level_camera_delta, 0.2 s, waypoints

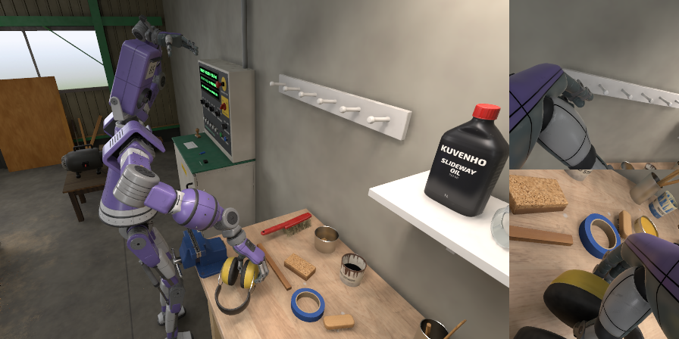R -17 762 681, -13 98 -13, 96 10 -25, 47, tips 16 15 124, 21 77 125, 4 77 125, -13 73 121. L -307 109 1296, 50 55 -67, -85 15 -50, 96, tips 15 12 123, 21 -106 124, 4 -106 125, -13 -107 122. Camera 861, 0 47 88, 100 0 0

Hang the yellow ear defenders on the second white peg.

R520426514491481490485t499515498i500491499m500495499r500499500 L500500500
